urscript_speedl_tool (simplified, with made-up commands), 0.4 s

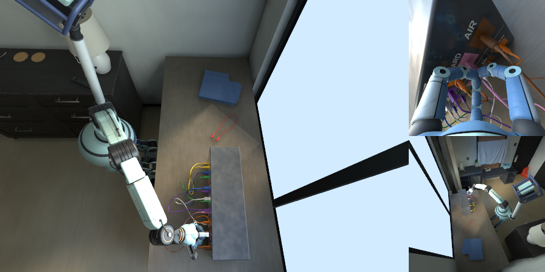R 50 1044 -1, 68 73 0, -73 68 -2, 0, tips 0 -5 129, 9 4 134, -9 4 134. Base. Camera 1208, 4 89 45, 100 -5 0

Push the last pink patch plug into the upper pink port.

speedl(in_tool([-0.001, 0.003, -0.003, 0.00, 0.00, 0.00]), a=5)
rq_move(255)
set_thumb([0.000, -0.013, 0.012])
set_index([0.017, 0.009, 0.021])
set_middle([-0.015, 0.010, 0.023])
set_base([0.000, 0.000, 0.000])
